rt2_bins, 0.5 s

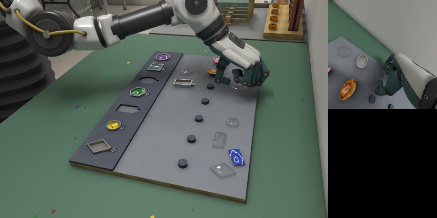R 607 -488 22, 0 0 -100, 78 -62 0, 26, tips 17 18 107, 17 75 108, 7 43 74, -10 40 66, -22 39 59. Base. Camera 272 -967 380, 23 78 -59, 94 -34 -8

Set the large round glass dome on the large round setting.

0 129 128 118 128 128 128 205 128 132 128 128 122 128 128 128 128 128 128 128 128 128 128 128 128 128
